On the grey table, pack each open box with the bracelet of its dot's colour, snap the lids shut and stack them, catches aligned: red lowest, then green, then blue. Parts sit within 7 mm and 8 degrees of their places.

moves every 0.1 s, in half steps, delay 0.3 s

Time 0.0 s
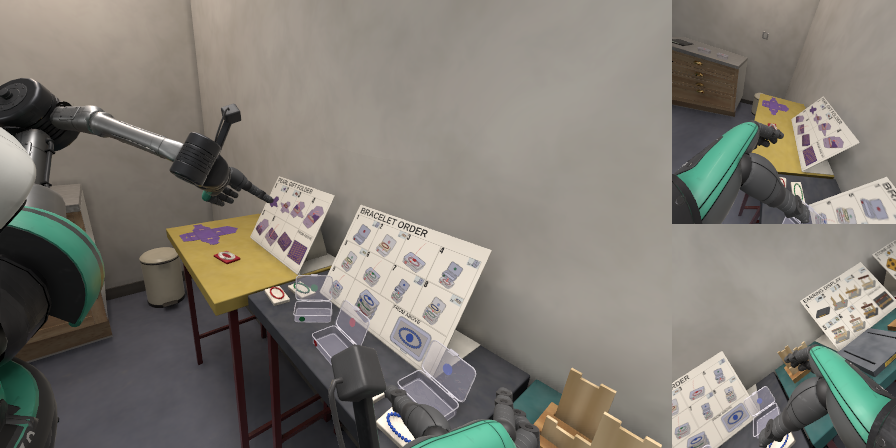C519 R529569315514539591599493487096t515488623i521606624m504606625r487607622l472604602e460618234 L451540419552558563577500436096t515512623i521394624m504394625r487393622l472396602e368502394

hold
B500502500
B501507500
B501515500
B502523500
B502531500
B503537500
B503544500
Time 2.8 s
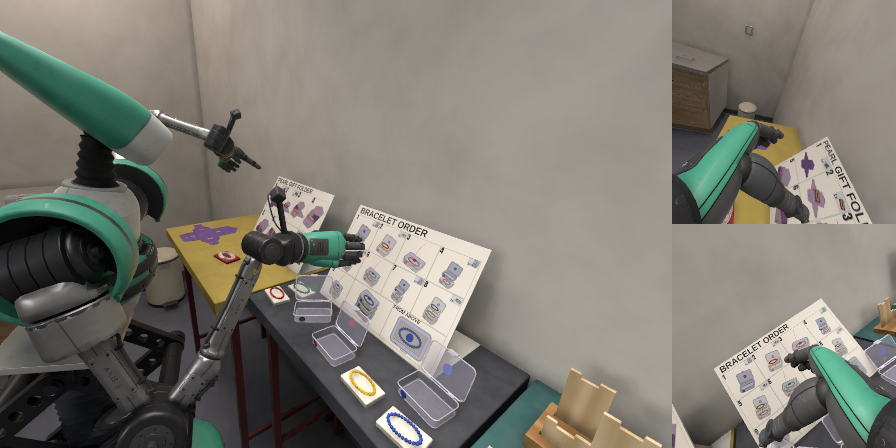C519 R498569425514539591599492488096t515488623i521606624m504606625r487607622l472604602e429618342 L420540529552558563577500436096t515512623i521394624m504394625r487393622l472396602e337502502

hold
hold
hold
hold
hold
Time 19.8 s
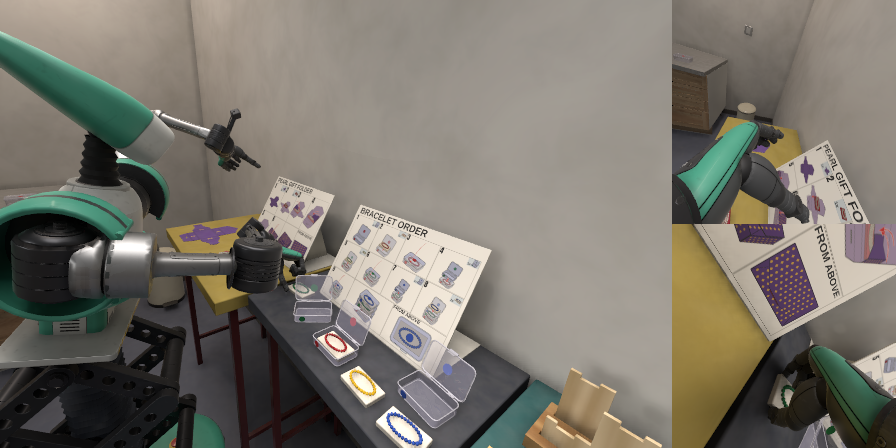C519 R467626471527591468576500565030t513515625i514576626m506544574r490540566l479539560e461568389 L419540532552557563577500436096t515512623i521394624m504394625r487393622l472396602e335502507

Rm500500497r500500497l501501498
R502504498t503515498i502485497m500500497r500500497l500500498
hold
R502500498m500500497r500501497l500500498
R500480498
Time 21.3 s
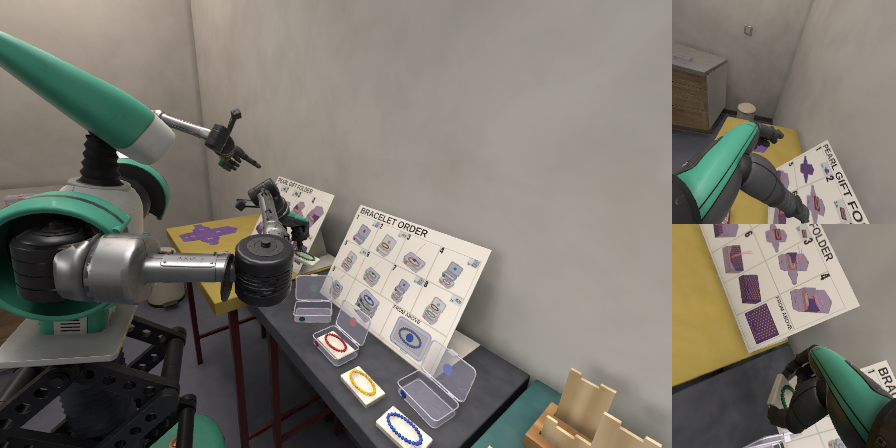C519 R469594465519598491533502594030t515515624i515574625m506545563r490543556l478542551e470559367 L419540532552558563577500436096t515512623i521394624m504394625r487393622l472396602e335502507

R531532392507478506500e466524382
R522560423e468524418
R514580454500498502500e474528449
R507574479e483524474
R504556491
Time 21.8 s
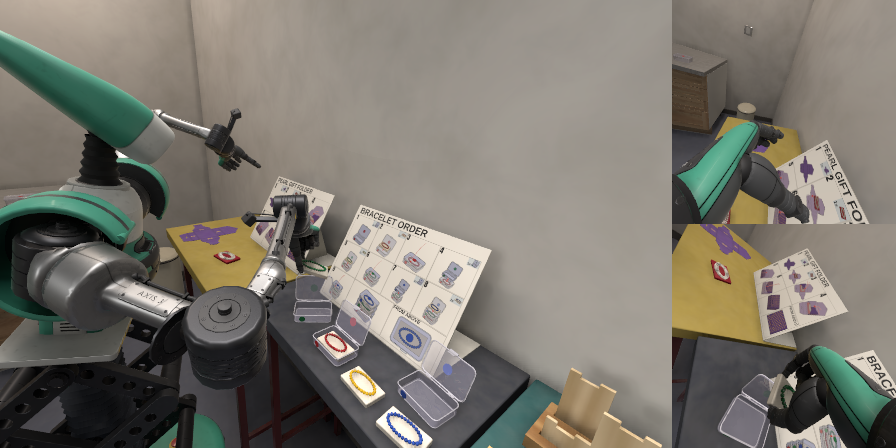C519 R477593438512599508498493600030t515515624i515574625m506545563r490543555l478542550e466564331 L419540531552557563577500436096t515512623i521394624m504394625r487393622l472396602e335502507

R501532496
hold
hold
hold
hold
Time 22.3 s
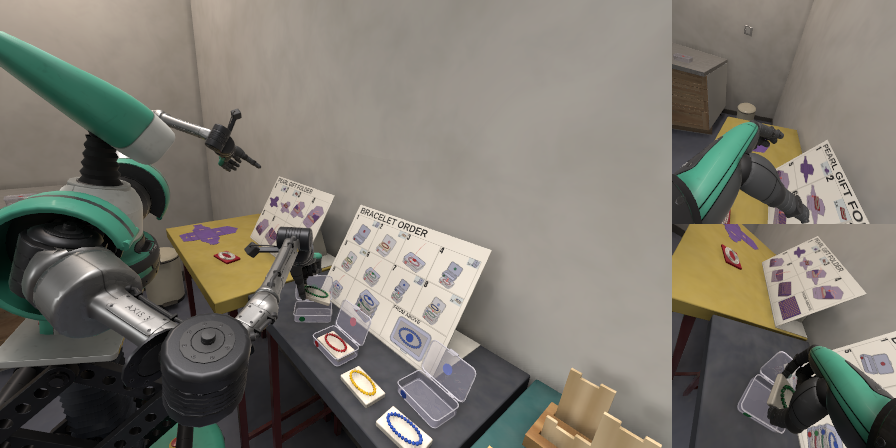C519 R478607434511599507497493600030t515515624i515574625m506545563r490543555l478542550e462569324 L419540532552558563577500436096t515512623i521394624m504394625r487393622l472396602e335502507

hold
R498520500500496500500
R496540499500494500500
R498546498
R500536500
R502528498
R504520501t500512499i501489498
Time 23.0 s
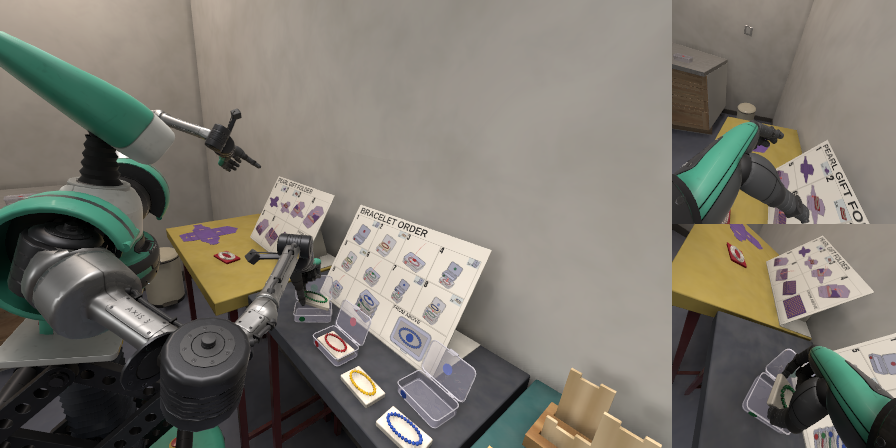C519 R478613434511599507495493600030t515515624i515574625m506545563r490543555l478542550e461571324 L419540532552558563577500436096t515512623i521394624m504394625r487393622l472396602e335502507

R504510499t500504500i500496500
Rt500499500i500501500
Rt500499500i500501500
Rt500498500i500502500
Rt500498500i500502500
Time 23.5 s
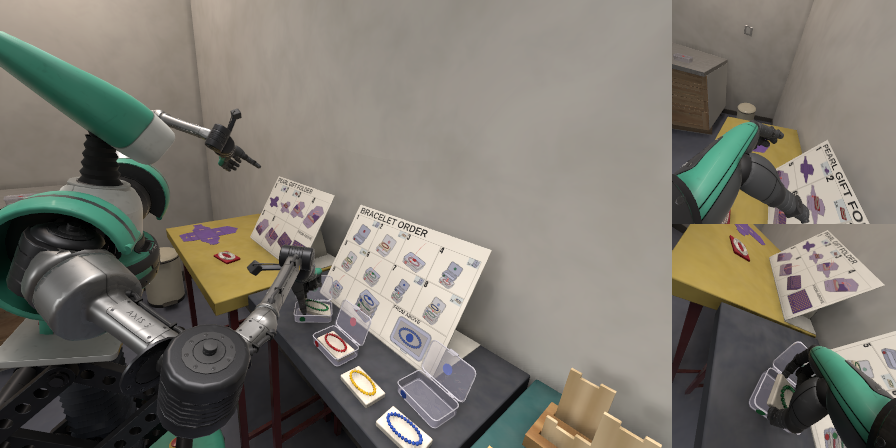C519 R478618434511599508495493600031t515514624i515575626m506545563r490543555l478542550e460573324 L419540532552558563577500436096t515512623i521394624m504394625r487393622l472396602e335502507

Rt500498500i500503500
Rt500499500i500503500m500499503r500498502l501499502
Rt500501500m500498507r500499504l500499503
Rm500498507r500498507l501498506
Ri500501500m500499507l500499503
Rm500500505r500500504
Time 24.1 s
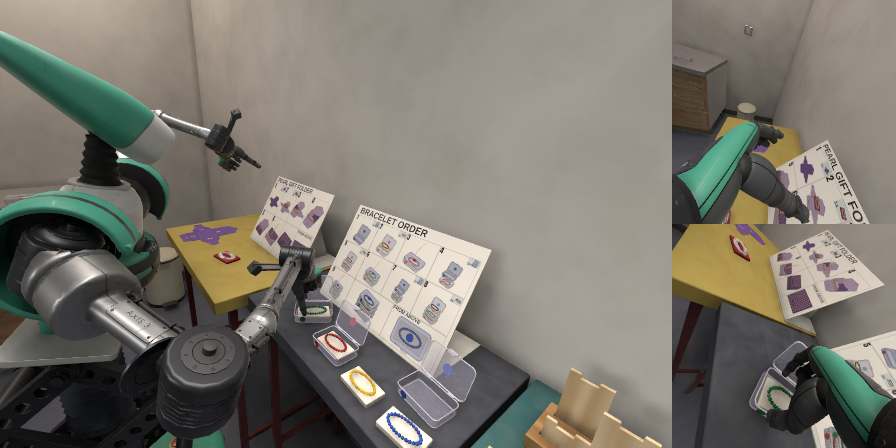C519 R478618434511599508495493600036t514511624i515579626m506545563r490543556l478542551e460573324 L419540532552558563577500436096t515512623i521394624m504394625r487393622l472396602e335502507

Rr500500502l500500502
Rr500500502
hold
R500496500r500500502l500500502
R500480500r500499501
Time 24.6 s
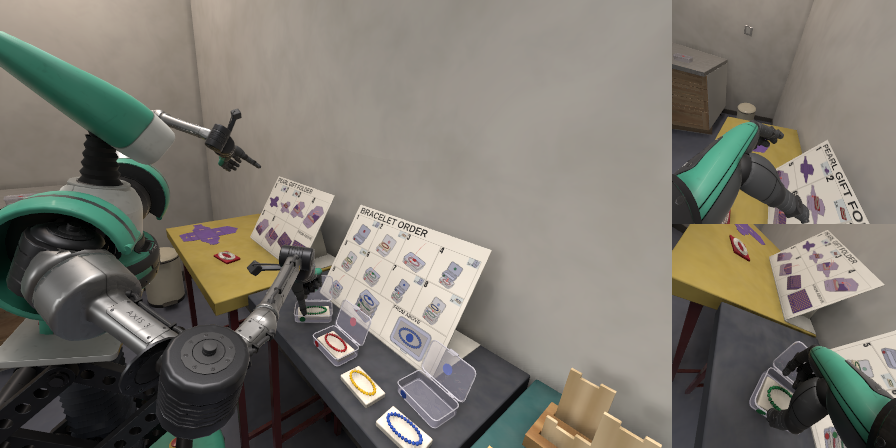C519 R478618434511599508495493600035t515512624i515581626m506543574r490541564l478540557e460573324 L419540532552558563577500436096t515512623i521394624m504394625r487393622l472396602e335502507

R503462495t500498500i500503500r500499501l501500501
R516456473498506498500t500496500i500505500
R530462445499514496500i500504500l501499501
R544476417502524492500
R554492399507530487500
R558502390514534481500e427464401
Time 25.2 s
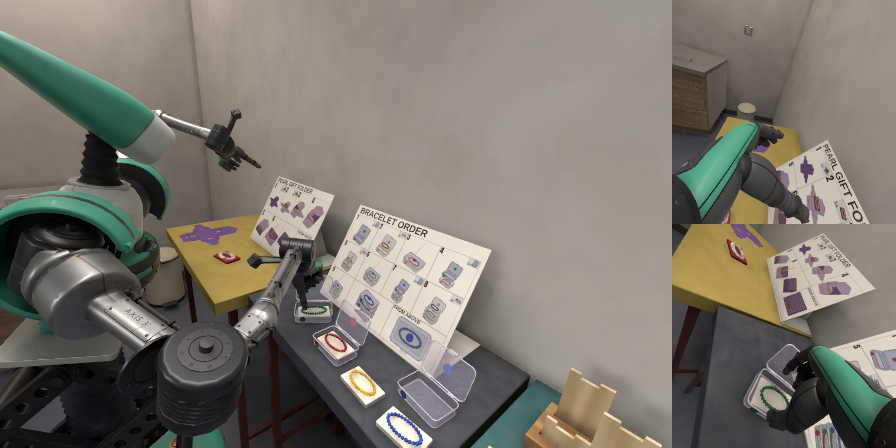C519 R480612431512599507496493600038t515510624i515583626m506543574r490540566l479540559e460571322 L419540532552558563577500436096t515512623i521394624m504394625r487393622l472396602e335502507

R557506387517538477500
R556508389512542480500
R557510394505544487500
R560512398491544496500
R562512401479546502500
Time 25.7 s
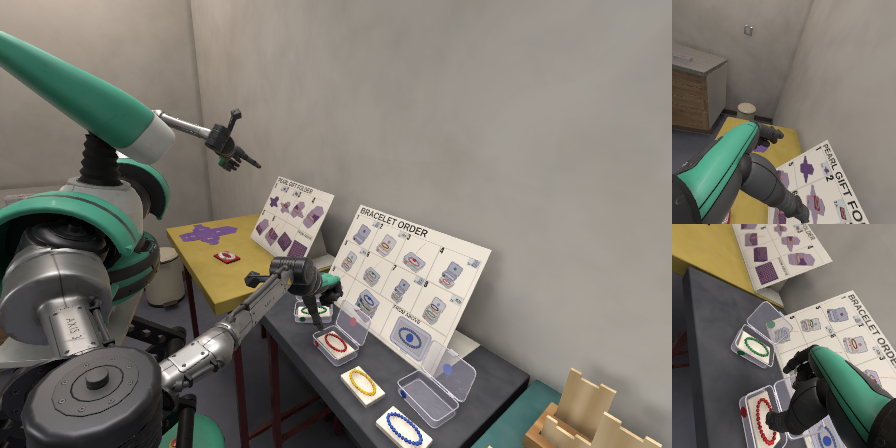C519 R494610406527596510522484596041t514508624i515585626m506543574r490540566l479539560e445563300 L419540532552558563577500436096t515512623i521394624m504394625r487393622l472396602e335502507

R564510401471546504500
R564510401469544504500
R559510406475538501500
R551508415482528498500
R539506433489518496500
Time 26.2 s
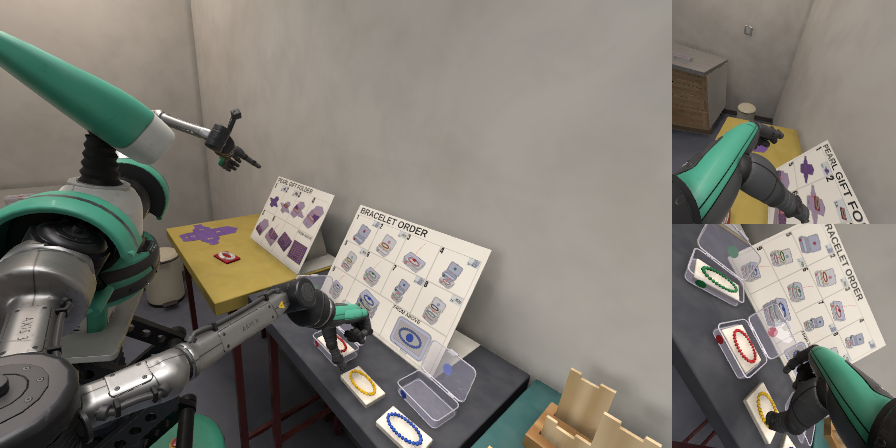C519 R511613376531594485560493580041t515508624i515585626m506543574r490540566l479539560e437558293 L419540532552558563577500436096t515512623i521394624m504394625r487393622l472396602e335502507

R526504454495510495500
R513502476498506498500
hold
R500500500
hold
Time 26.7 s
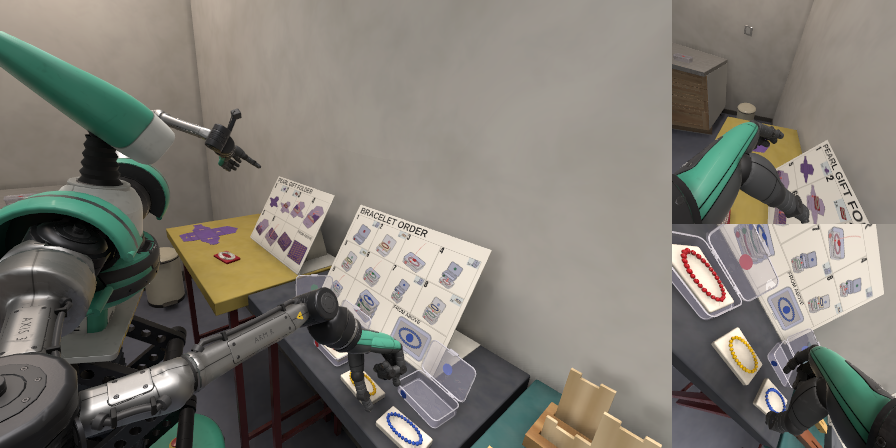C519 R521615359528591469574500567041t514508624i515585626m506543574r490540566l479539560e436558293 L419540532552558563577500436096t515512623i521394624m504394625r487393622l472396602e335502507

hold
hold
R502518500500496500500
R506536499500494500500
R509546498
R507544495500498500500t500503500i500498500
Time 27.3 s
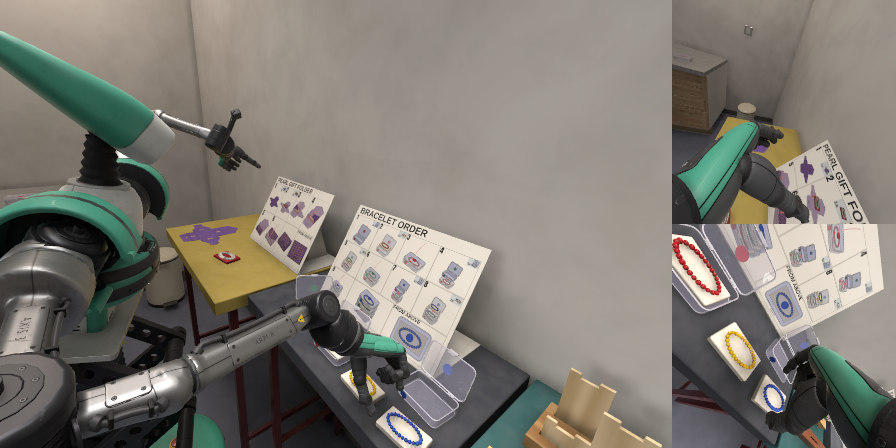C519 R522616357528591469574500567041t514508624i515585626m506543574r490540566l479539560e436558293 L419540532552558563577500436096t515512623i521394624m504394625r487393622l472396602e335502507

R505536495500498500500t500509500i500492500
R503526495t500512500i500489500
R502514498t500511500i500488500
R500506498t501499500i500497500
Rt502504499i501494499r500500499l500500499
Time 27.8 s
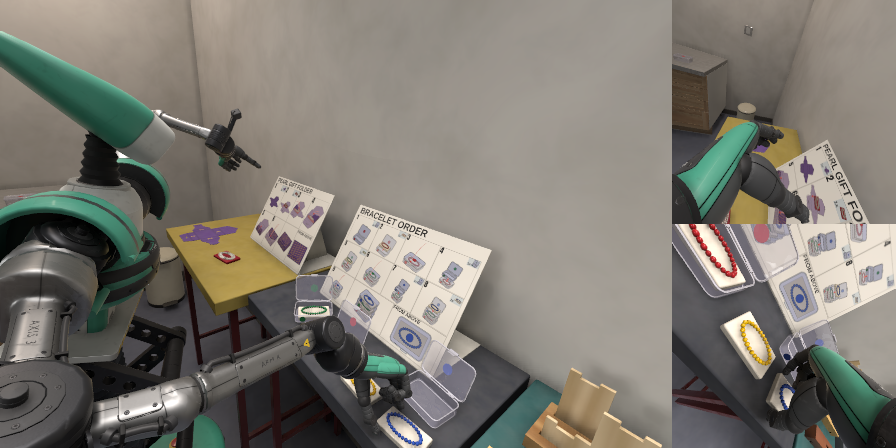C519 R524626357529591469573500569033t514514624i515580626m506543574r490540566l479539560e437560294 L419540532552558563577500436096t515512623i521394624m504394625r487393622l472396602e335502507

Rt503510499i502489498m500500497r500500497l500500497
Rt503514498i502486497l501500497
Ri502487498m500500497r500500497
Rt503515498i502486498m500500497r500500497l501501497
Rm500500497r500500497
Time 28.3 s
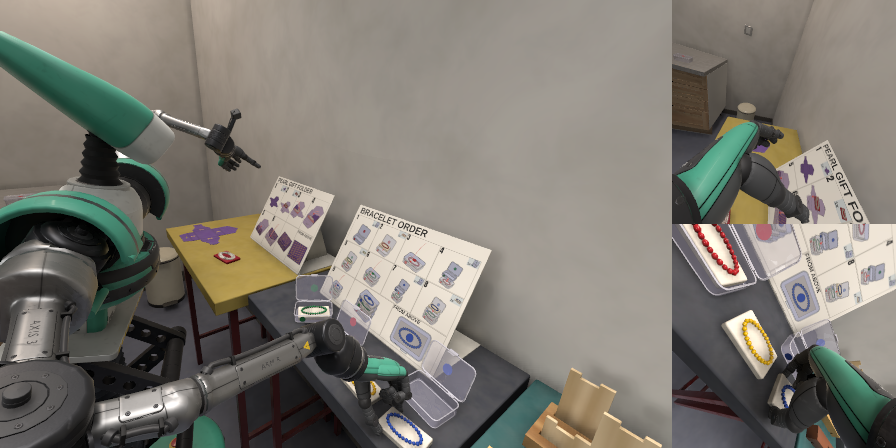C519 R524626357529591469572500569029t514516624i515576625m506543572r490540564l479539558e437561294 L419540532552558563577500436096t515512623i521394624m504394625r487393622l472396602e335502507

hold
Rm500500497r500500497l500500498
R500502500
R497484503m500500497r500501497l500500498
R498460510504502501500
R514436521513508505500t502516498m500501498l500501499
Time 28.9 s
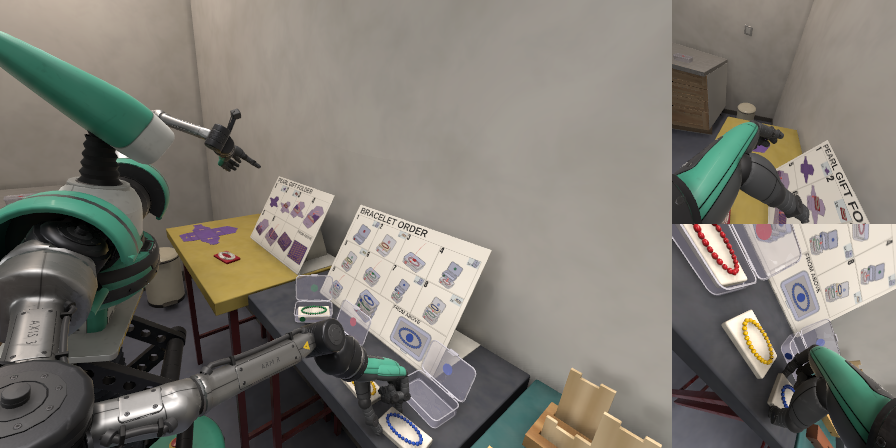C519 R524626356529591469572500569029t514516624i515576625m507543567r490540560l479540554e437561294 L419540532552558563577500436096t515512623i521394624m504394625r487393622l472396602e335502507

R533430536524514511500t501516498r499501499e527498518
R557440549534518515500
R572454556535522518500
R563470548527518516500i501485497m500501499r500502499l500501499
R546480534518510510500
